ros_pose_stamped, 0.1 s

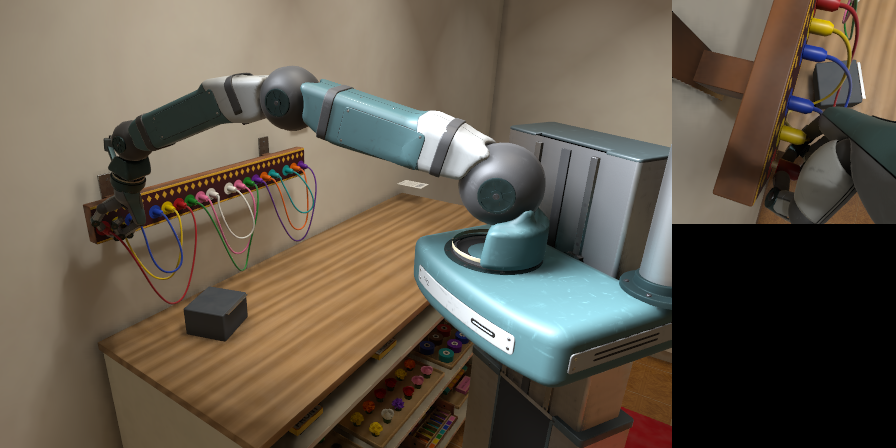R 613 -550 1101, 77 -15 -62, -63 -24 -74, 1, tips 17 35 105, 18 58 108, 7 45 63. Base. Camera 535 530 1506, -36 -86 -37, -92 39 0
pose: {position: {x: 0.6126, y: -0.5501, z: 1.1006}, orientation: {x: -0.689, y: 0.577, z: -0.382, w: 0.215}}
gripper: {position: 0.0014}
thumb: {thumb_x: 0.0173, thumb_y: 0.0352, thumb_z: 0.1052}
index: {index_x: 0.0183, index_y: 0.0584, index_z: 0.1077}
middle: {middle_x: 0.0066, middle_y: 0.0449, middle_z: 0.0625}
base: {forward: 0.0000, left: 0.0000, turn_left: 0.000}

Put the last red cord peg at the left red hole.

pose: {position: {x: 0.6171, y: -0.5535, z: 1.1017}, orientation: {x: -0.691, y: 0.574, z: -0.383, w: 0.217}}
gripper: {position: 0.0000}
thumb: {thumb_x: 0.0218, thumb_y: 0.0598, thumb_z: 0.0888}
index: {index_x: 0.0242, index_y: 0.0342, index_z: 0.0900}
middle: {middle_x: 0.0066, middle_y: 0.0450, middle_z: 0.0624}
base: {forward: 0.0001, left: 0.0000, turn_left: 0.000}
